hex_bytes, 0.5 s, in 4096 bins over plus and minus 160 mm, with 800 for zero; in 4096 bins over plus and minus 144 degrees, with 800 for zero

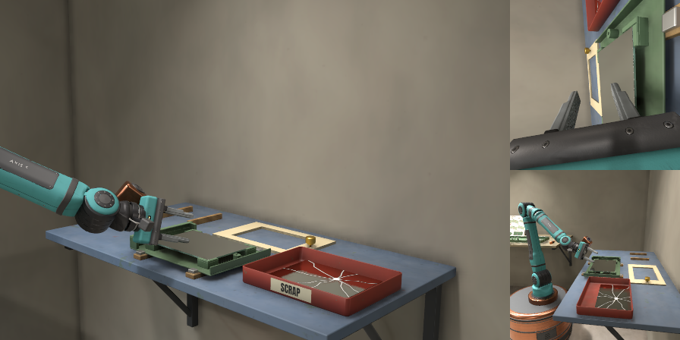R -165 399 1466, 85 29 44, -13 92 -36, 50. Base. Camera 492, 0 17 99, 100 -1 0

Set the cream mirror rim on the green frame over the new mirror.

7DE76A99578582D7DF8B0800800800
